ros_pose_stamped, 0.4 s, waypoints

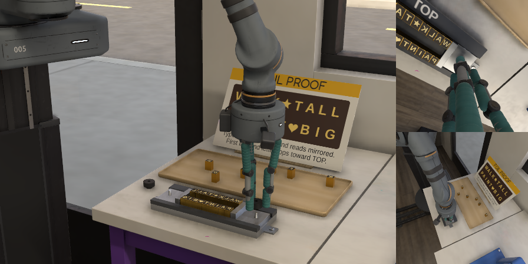R 525 288 60, 0 0 -100, -23 97 0, 24. Camera 1334 -431 587, -77 55 -34, 58 81 -1
pose: {position: {x: 0.5250, y: 0.2881, z: 0.0601}, orientation: {x: 0.115, y: -0.993, z: -0.002, w: 0.001}}
gripper: {position: 0.0244}

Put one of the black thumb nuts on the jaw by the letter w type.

pose: {position: {x: 0.5262, y: 0.2883, z: 0.0575}, orientation: {x: 0.118, y: -0.993, z: -0.003, w: -0.003}}
gripper: {position: 0.0181}
